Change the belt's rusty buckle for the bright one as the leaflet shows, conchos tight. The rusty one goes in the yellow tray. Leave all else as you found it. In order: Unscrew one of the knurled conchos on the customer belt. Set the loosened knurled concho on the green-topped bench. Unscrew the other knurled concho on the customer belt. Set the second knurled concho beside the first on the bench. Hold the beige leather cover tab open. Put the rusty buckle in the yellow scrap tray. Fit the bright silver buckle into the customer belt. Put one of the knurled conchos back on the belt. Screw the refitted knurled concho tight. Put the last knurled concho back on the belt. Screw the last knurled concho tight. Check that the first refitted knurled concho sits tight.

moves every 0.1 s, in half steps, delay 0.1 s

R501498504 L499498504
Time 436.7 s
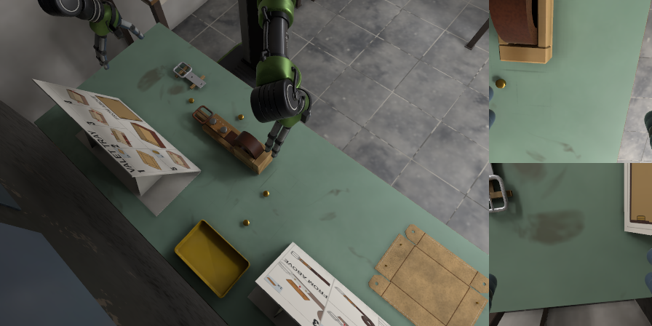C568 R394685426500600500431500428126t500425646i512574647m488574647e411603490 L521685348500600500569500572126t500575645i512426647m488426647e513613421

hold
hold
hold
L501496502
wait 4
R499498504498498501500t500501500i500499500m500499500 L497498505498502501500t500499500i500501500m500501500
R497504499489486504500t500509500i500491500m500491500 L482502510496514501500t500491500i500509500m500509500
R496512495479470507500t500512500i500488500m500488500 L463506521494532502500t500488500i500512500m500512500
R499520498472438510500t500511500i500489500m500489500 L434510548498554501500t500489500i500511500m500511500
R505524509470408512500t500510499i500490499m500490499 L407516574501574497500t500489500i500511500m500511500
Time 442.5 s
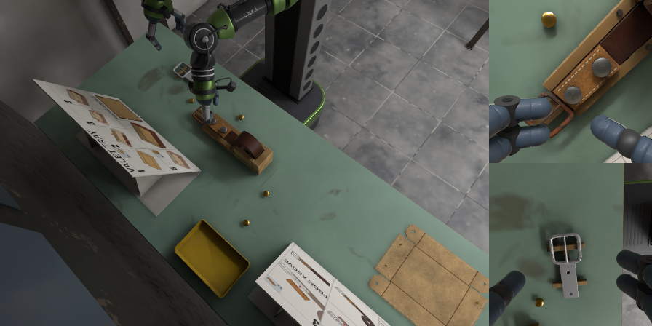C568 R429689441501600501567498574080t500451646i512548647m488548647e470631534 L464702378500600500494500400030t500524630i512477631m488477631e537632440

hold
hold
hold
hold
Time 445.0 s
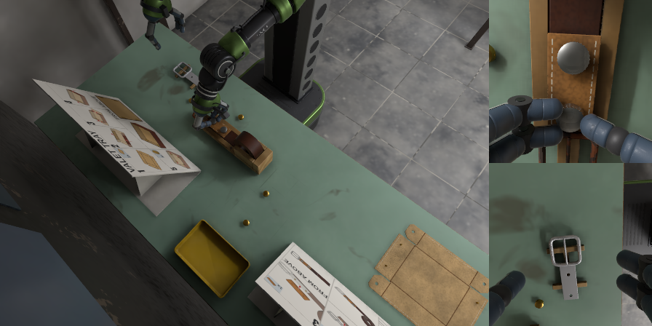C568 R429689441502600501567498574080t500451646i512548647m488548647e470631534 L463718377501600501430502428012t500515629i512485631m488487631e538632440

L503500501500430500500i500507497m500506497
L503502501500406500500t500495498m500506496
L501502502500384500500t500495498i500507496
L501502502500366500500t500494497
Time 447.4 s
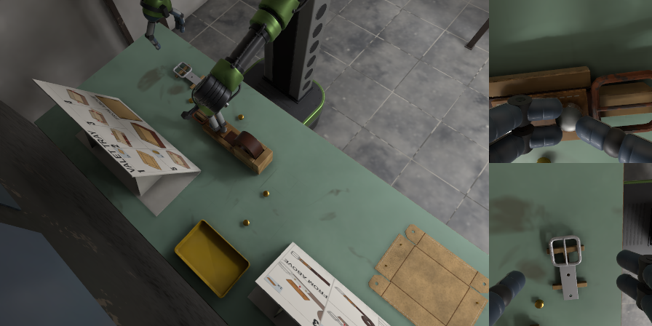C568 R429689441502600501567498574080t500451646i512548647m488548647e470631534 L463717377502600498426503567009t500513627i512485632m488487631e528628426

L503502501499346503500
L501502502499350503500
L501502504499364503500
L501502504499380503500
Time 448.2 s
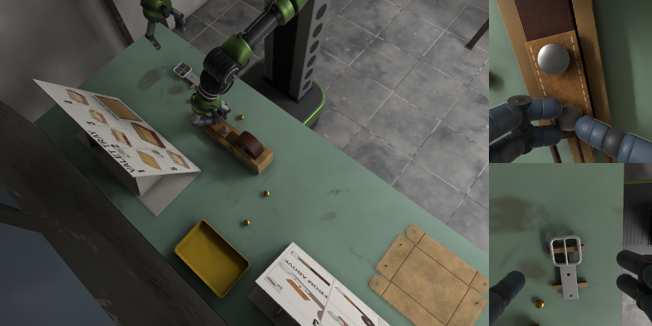C568 R429689441502600501567498574080t500451646i512548647m488548647e470631534 L463717377502600501416502446010t500512627i512485632m488487631e538632439

L501498504500554500500t500504500i500496500m500496500
L501496502500586500500t500505500i500495500m500495500
L500494500500610500500t500509502i500494500m500493500
L499490498501630502500i500496499
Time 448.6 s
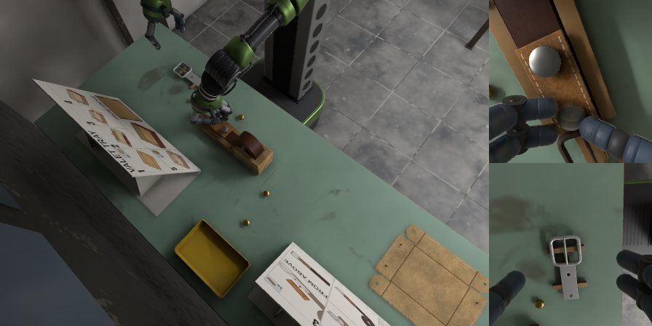C568 R429689441502600501567498574080t500451646i512548647m488548647e470631534 L463717377503600501404503473018t500517627i512481632m488483631e538632438

L499492498501644502500t500504502i500498499m500497499
L498494501501654502500i500500499
L498496501501658502500t500500501
L498496501503660501500
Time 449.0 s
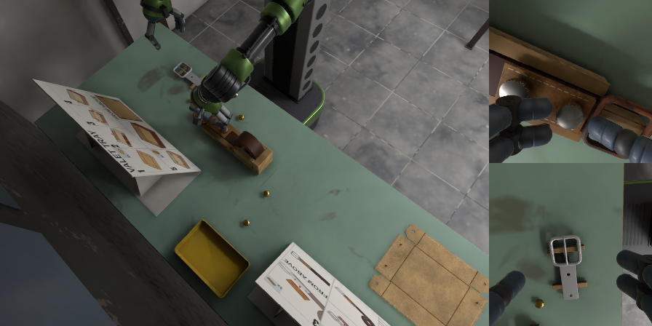C568 R429689441502600501567498574080t500451646i512548647m488548647e470631534 L463717377502600498419503559027t500522629i512478631m488479630e530629428

L500496500502660499500
L501496502501660497500
L501496502501660497500
L503496503501660497500
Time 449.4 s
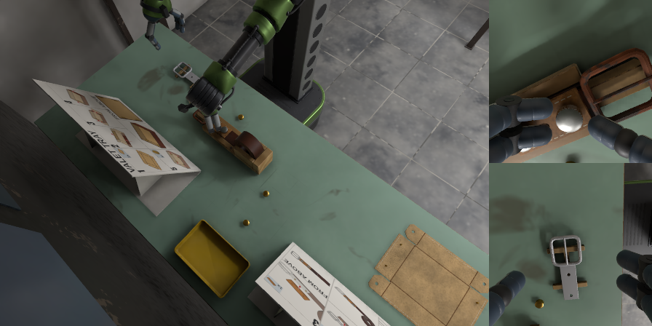C568 R429689441502600501567498574080t500451646i512548647m488548647e470631534 L463716377499600497495503600027t500522629i512478631m488479630e519624418

L503496501501660496500
L503498503501660496500
L503498501499660496500
L503498501499660496500
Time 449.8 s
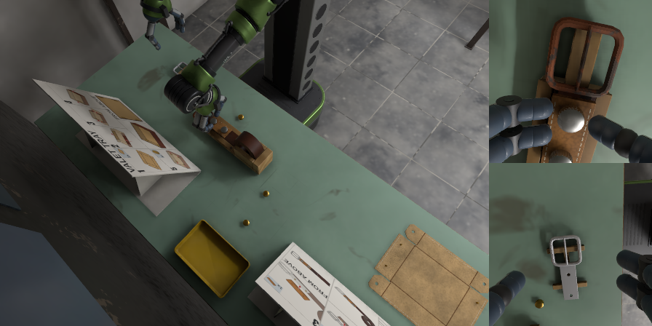C568 R429689441502600501567498574080t500451646i512548647m488548647e470631534 L463716377497600499575503567027t500522629i512478631m488479630e510620416

L503496501499660496500
L503498501497660497500
L503500501497660497500
L503506501497660499500
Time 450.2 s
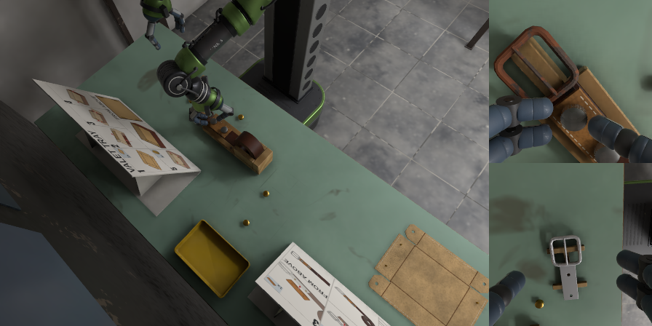C568 R429689441502600501567498574080t500451646i512548647m488548647e470631534 L463716377497600501600503495027t500522629i512478631m488479630e510622421

L502506499497660499500
L502506499497658499500t500499500i500502500m500501500
L502502499496624499500t500495500i500505500m500505500
L502500499496576501500i500505500
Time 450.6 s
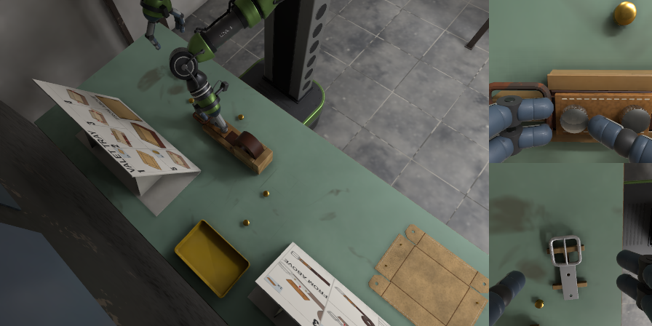C568 R429689441502600501567498574080t500451646i512548647m488548647e470631534 L463718377500600503553503415024t500521629i512480631m488480630e522628432

L502500499496534501500t500495500i500505500m500505500
Lt500501500i500505500m500505500
Li500505500m500505500
Li500505500m500505500
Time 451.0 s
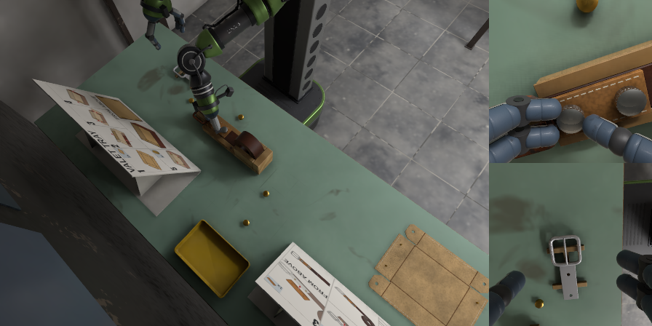C568 R429689441502600501567498574080t500451646i512548647m488548647e470631534 L463718377500600502539502408016t500519630i512486631m488486630e525629433

L501498502i500505500m500505500
Li500500499m500505500
L503498501500492500500t500499500i500501499m500500499
L503500501501450502500t500495498i500503498m500502498
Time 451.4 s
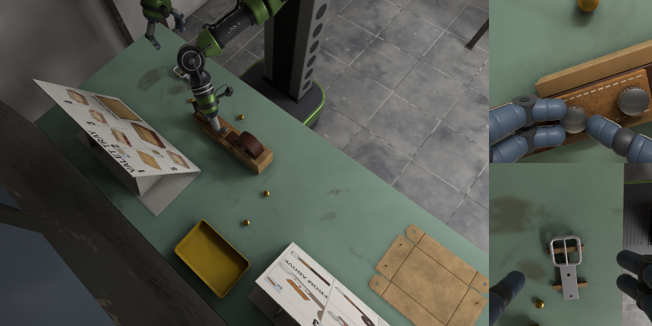C568 R429689441502600501567498574080t500451646i512548647m488548647e470631534 L463718377500600501540501408015t500520630i512488630m488489631e525629433

L500500500501402502500t500493496i500505498m500503497
L500498500500364500500t500495498i500503499m500503499
L500498500500346500500i500504498
L502498499499342498500m500504498
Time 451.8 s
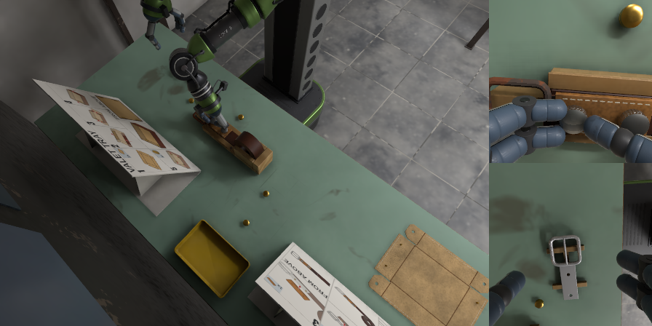C568 R429689441502600501567498574080t500451646i512548647m488548647e470631534 L463718377497600501586503449013t500519629i512489630m488489630e516626427

L503498501501340497500t500495498
L503498501502340499500i500505498
L505498503502340499500
L505498503502340499500i500504498
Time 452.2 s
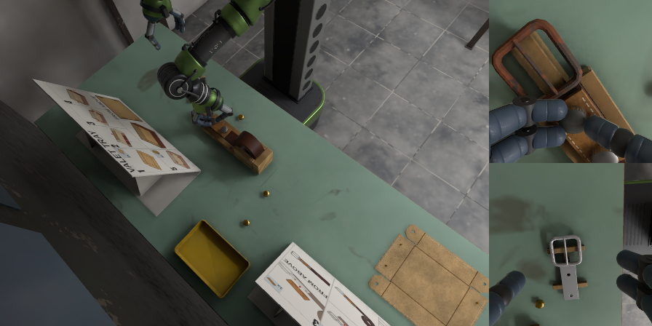C568 R429689441502600501567498574080t500451646i512548647m488548647e470631534 L463718376497600498594503535013t500519629i512489630m488489630e508620417

L505498503502340499500
L505498503502342499500
L503498503503342501500
L503498503503342501500
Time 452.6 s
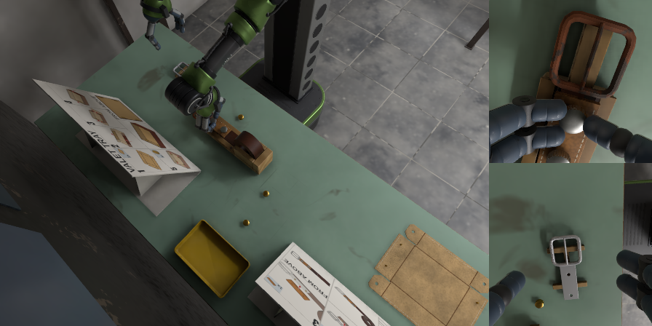C568 R429689441502600501567498574080t500451646i512548647m488548647e470631534 L463718376500600497532503595013t500518629i512488630m488489631e513621414

L501498504501340502500
L501500504501340502500
L501500504501340502500
L501500504499340503500
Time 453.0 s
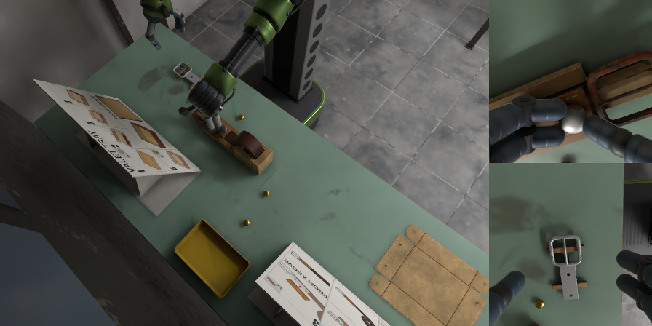C568 R429689441502600501567498574080t500451646i512548647m488548647e470631534 L463718377502600498447503585012t500518629i512488630m488489631e524627422

L501500504499340503500
L501500504499344503500
L501498502497350503500
L499498503497364503500
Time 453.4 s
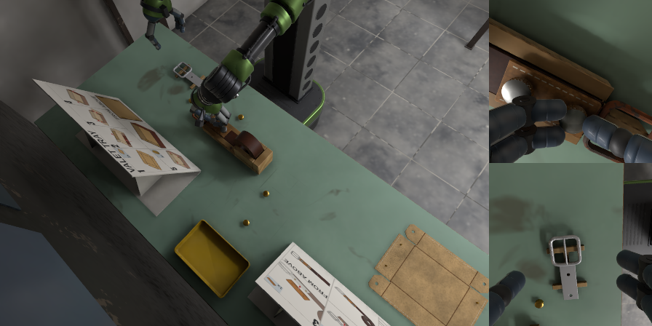C568 R429689441502600501567498574080t500451646i512548647m488548647e470631534 L464718377503600501401503513012t500518628i512488630m488489630e534631434

L498498501496378501500
L498498501496390501500t500497499
L497498499496418501500t500499500i500502499m500502499
Lt500501500i500499500m500499500
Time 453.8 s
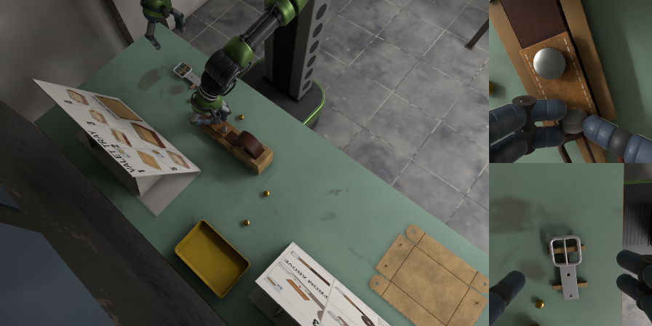C568 R429689441502600501567498574080t500451646i512548647m488548647e470631534 L463718377503600502413503451013t500518629i512488631m488489631e538632439

L499498498497504503500t500502500i500498500m500498500
L500496500498550501500t500503500i500497500m500497500
L502492499498582501500t500504500i500496500m500496500
L500490500500606500500t500505500i500492500m500491500
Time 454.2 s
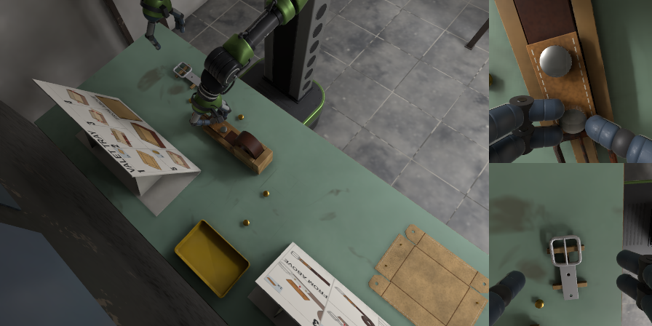C568 R429689441502600501567498574080t500451646i512548647m488548647e470631534 L463717377503600501407503464019t500521629i512485631m488486631e538632439

L500490500501626502500t500503500
L497492499501642502500t500499501
L497494499501652502500t500498501
L497496499501658502500
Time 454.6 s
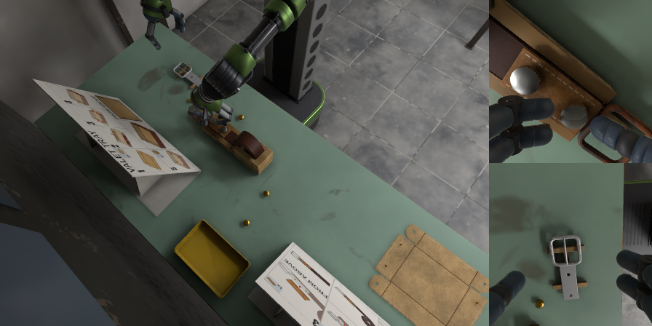C568 R429689441502600501567498574080t500451646i512548647m488548647e470631534 L463716377503600499407503536027t500523629i512479631m488479631e533630432

L498496501503660501500
L501498502502660499500
L501496502502660499500
L503496503501660497500
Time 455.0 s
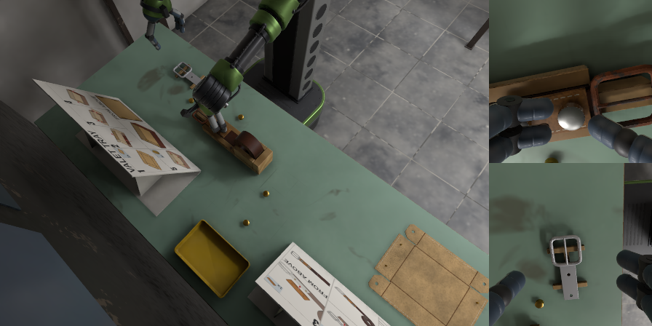C568 R429689441502600501567498574080t500451646i512548647m488548647e470631534 L463716377500600497469503595027t500522630i512479631m488478631e522626420

L503496503501660497500
L503498503501660496500
L503498501501660496500
L503496501499660496500
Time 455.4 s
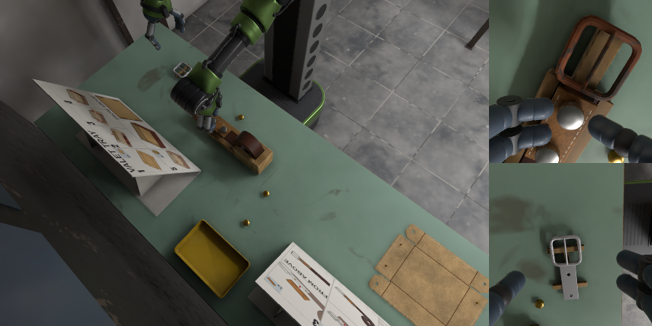C568 R429689441502600501567498574080t500451646i512548647m488548647e470631534 L463716377497600498554503584027t500522630i512479631m488478631e512621415

L503496501499660496500
L503496501499660496500
L503498501497660497500
L503500501497660497500
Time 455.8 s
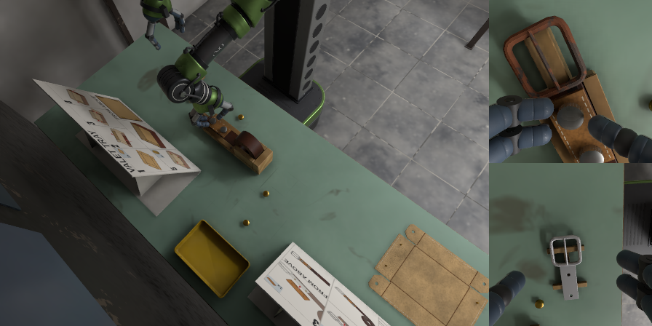C568 R429689441502600501567498574080t500451646i512548647m488548647e470631534 L463716377497600501599503510027t500522630i512479631m488478631e510622420

L503506501497660497500
L502506499497660499500
L502506499496660499500
L502504499496634499500t500495500i500505500m500505500
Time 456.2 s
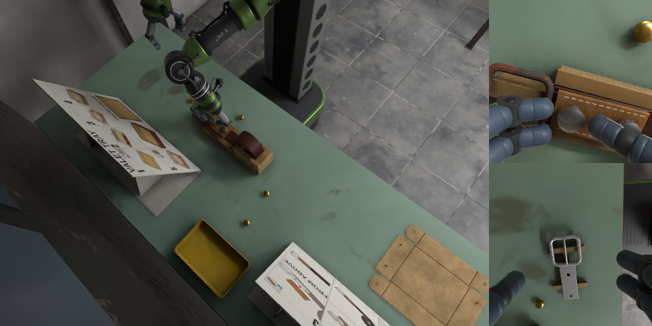C568 R429689441502600501567498574080t500451646i512548647m488548647e470631534 L463717377499600503571503429027t500522630i512479631m488478631e519627429

L504502499496586499500
L502500499t500495500i500505500m500505500
Lt500495500i500505500m500505500
L501498502499504503500t500499500i500505500m500505500
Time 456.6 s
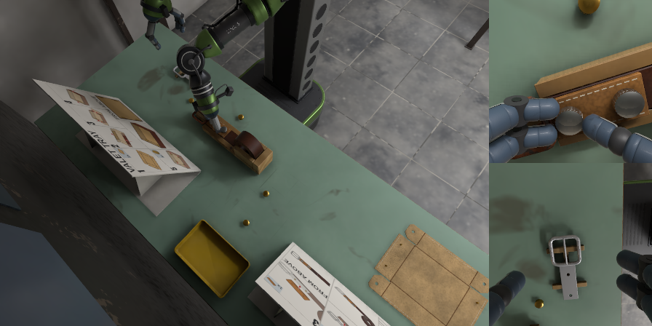C568 R429689441502600501567498574080t500451646i512548647m488548647e470631534 L463718377500600502540502408016t500517630i512484631m488484631e525629433

Li500505500m500505500
L501498502i500502500m500500499
Lt500496498i500501499m500501499
L500500500500492500500t500493497i500502498m500502498
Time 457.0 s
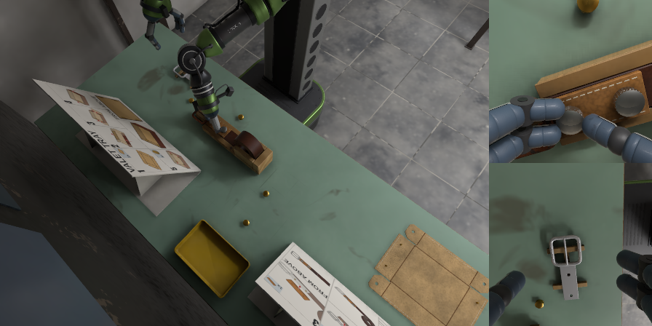C568 R429689441502600501567498574080t500451646i512548647m488548647e470631534 L463717377499600502539502408014t500518630i512487631m488486631e526629434

L501500502500450500500t500492496i500503498m500504498
L501500502500402500500
L501500504500364500500i500504498m500505498
L501500502500346500500t500495498
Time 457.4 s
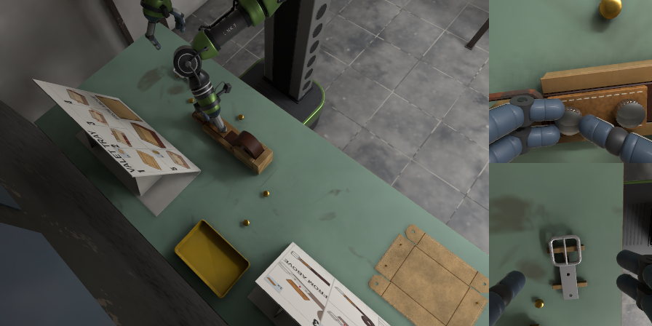C568 R429689441502600501567498574080t500451646i512548647m488548647e470631534 L463717377498600501573502431012t500515628i512487631m488485631e519627430

L501500502499340498500t500497499i500502498m500504498
L501500502501340497500
L501498502501340497500
L501498502502340499500
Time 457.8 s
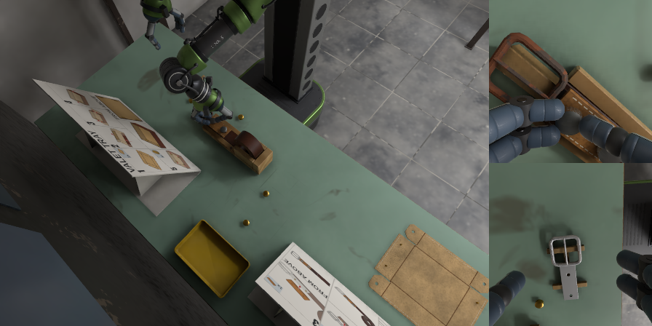C568 R429689441502600501567498574080t500451646i512548647m488548647e470631534 L463718377497600499599503512012t500515629i512487630m488485630e509621420

L500498500502338499500
L500500500502338499500
L501500502502338499500
L503500501503340501500
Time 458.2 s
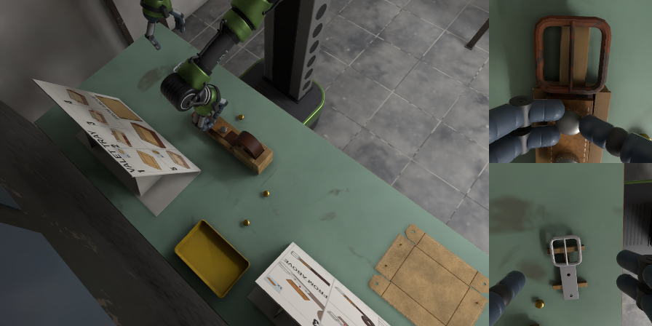C568 R429689441502600501567498574080t500451646i512548647m488548647e470631534 L463718377499600497562503579012t500515629i512487630m488485631e509619415

L503500501503340501500
L503500501503338501500
L503500501501338502500
L503500501501338502500
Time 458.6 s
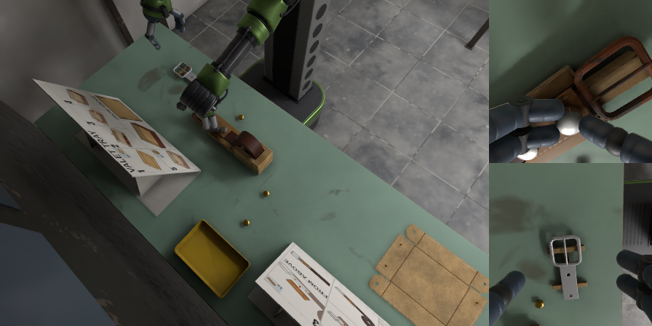C568 R429689441502600501567498574080t500451646i512548647m488548647e470631534 L462717377502600497467503594012t500515629i512487630m488485631e521625419

L503500501501338504500
L505500503501340504500t500497500
L505500503499342503500
L503500503499348503500
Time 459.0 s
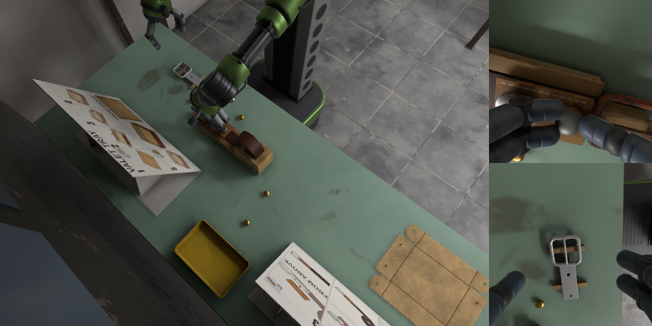C568 R429689441502600501567498574080t500451646i512548647m488548647e470631534 L463717376503600500406503534012t500515629i512487630m488485631e532630431

L501500504499362503500
L501500504497378503500
L501500504497390503500t500497499i500503499
L501500504497418503500t500499499i500501499m500502499
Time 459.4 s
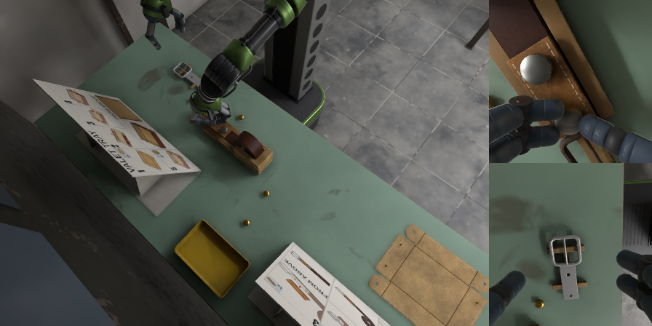C568 R429689441502600501567498574080t500451646i512548647m488548647e470631534 L463717376503600501407503463012t500515629i512486630m488485631e537632438

Lt500501500i500499500m500499500
L499498504499502503500t500502500i500498500m500498500
L501496504500548500500t500503500i500497500m500497500
L501494504500582500500t500504500i500495500m500495500
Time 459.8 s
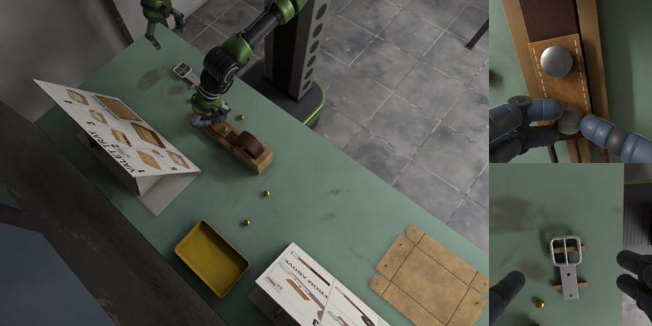C568 R429689441502600501567498574080t500451646i512548647m488548647e470631534 L463717377502600501412502453016t500517629i512485630m488483631e538632439

L501492502500608500500t500506500i500494500m500495500
L499492503501624502500t500506500
L497492499501636502500t500503500
L498494501501642502500
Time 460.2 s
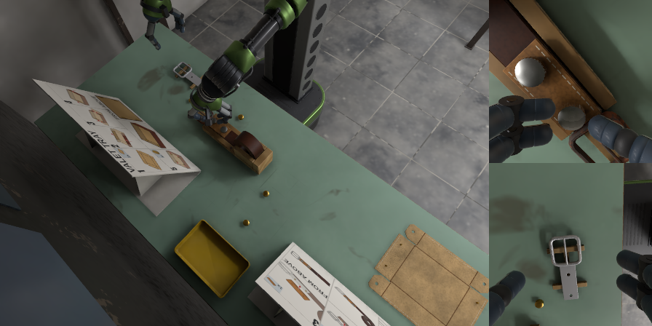C568 R429689441502600501567498574080t500451646i512548647m488548647e470631534 L463716377503600500401503515027t500524629i512479630m488479631e535631434

L497496499501644502500t500499500
L498496501501646502500
L500496500503646501500
L501496502502646499500
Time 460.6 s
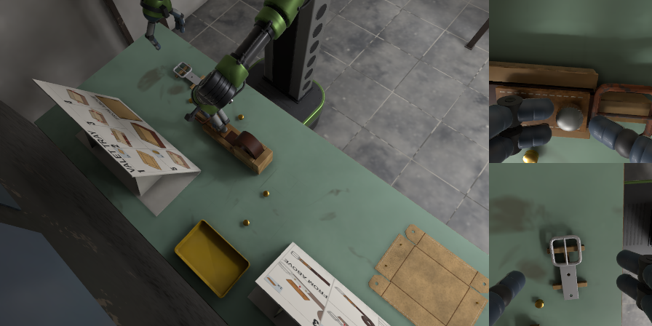C568 R429689441502600501567498574080t500451646i512548647m488548647e470631534 L463716377501600497443503582027t500523629i512479630m488478631e526628424

L501498502501646497500
L503498501501646497500
L503498501501646497500
L503496503501646497500
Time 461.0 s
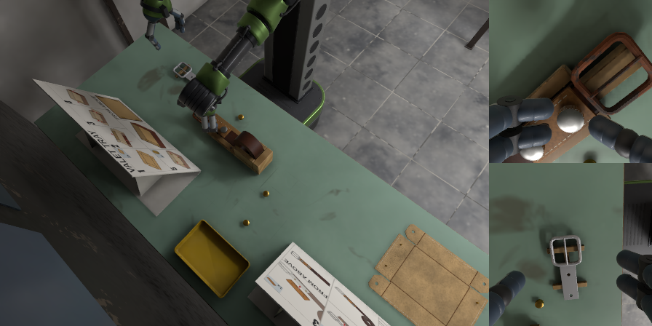C568 R429689441502600501567498574080t500451646i512548647m488548647e470631534 L463716377498600498520503598027t500523629i512479630m488478631e515622416

L503496503499646496500
L503498503499646496500
L503502501499646496500
L503506501499648496500
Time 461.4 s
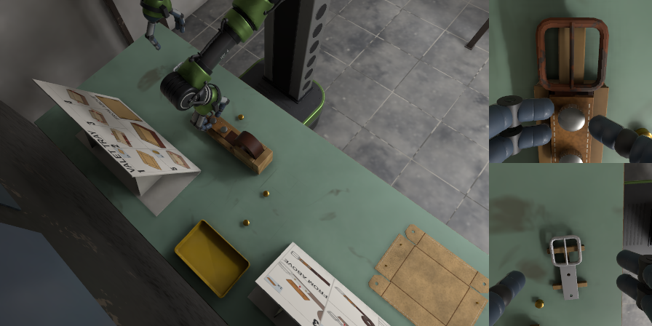C568 R429689441502600501567498574080t500451646i512548647m488548647e470631534 L463716377498600499585503552027t500523629i512479630m488478631e509620416

L501506502499648498500
L501506502499644498500t500498500i500502500m500503499
L503502501499610498500t500495500i500505500m500505499
L503500501497564499500m500505500
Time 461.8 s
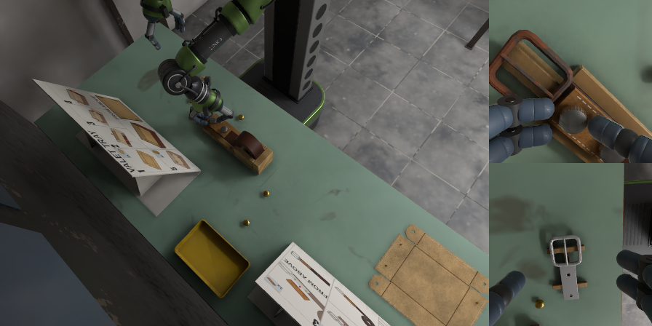C568 R429689441502600501567498574080t500451646i512548647m488548647e470631534 L463717377498600501597502477023t500521629i512481630m488481630e511623423

L503500501t500495500i500505500m500505500
Lt500501500i500505500m500505500
Li500505500m500505500
Li500505500m500505500
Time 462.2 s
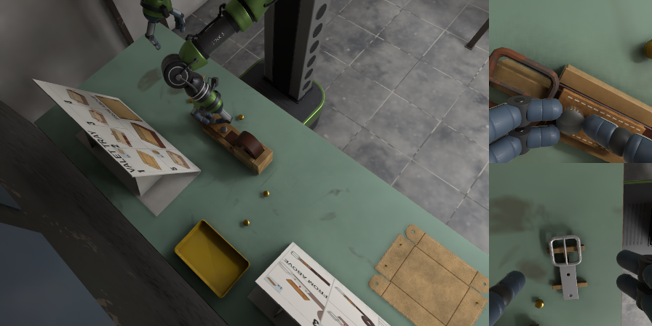C568 R429689441502600501567498574080t500451646i512548647m488548647e470631534 L463718377498600500594502466016t500519630i512487630m488486630e513624425

L501498502500500500500i500505500m500505500
Lt500498499i500500499m500500499
Lt500495498i500501499m500501499
L503500501500486500500t500494497i500501498m500501498
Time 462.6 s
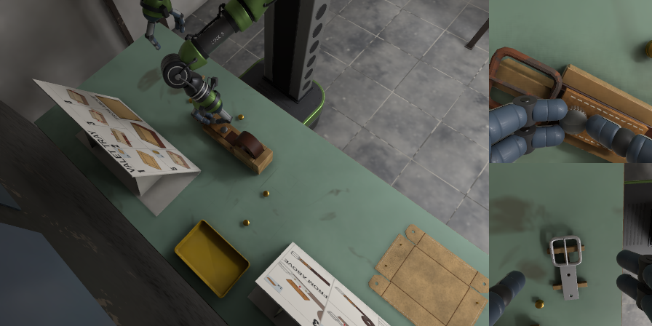C568 R429689441502600501567498574080t500451646i512548647m488548647e470631534 L463717377499600500594501466014t500519629i512488630m488488630e513624425

L501500502500444500500t500497499i500501499m500501499
L500500500500400500500
L500498500500368500500
L500498500500356500500m500502499
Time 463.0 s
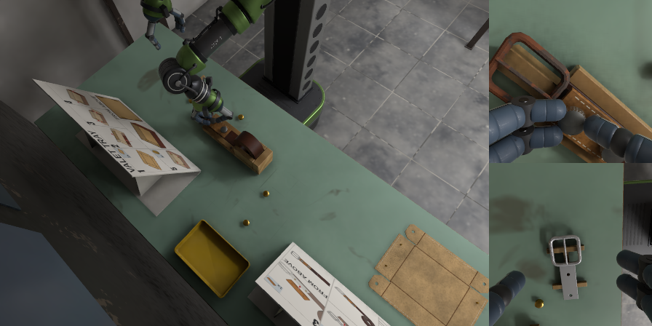C568 R429689441502600501567498574080t500451646i512548647m488548647e470631534 L463718377498600499600502508014t500519629i512488630m488487630e509621420

L500498500500350500500
L503498501502350499500t500497499
L503498501503350501500
L504498501503350501500
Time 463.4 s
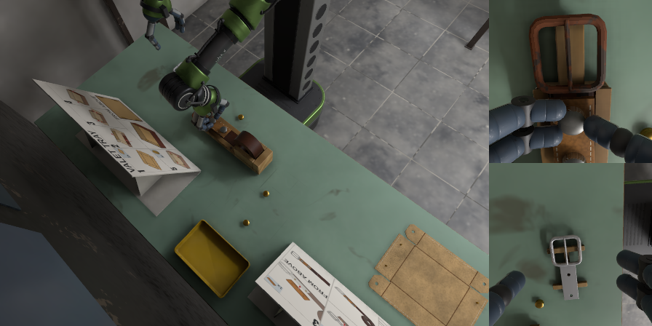C568 R429689441502600501567498574080t500451646i512548647m488548647e470631534 L463718377499600498561502579014t500518629i512488630m488487630e509619414

L504498501501350502500
L504498501500350500500
L504498501500350500500
L503498503501350502500
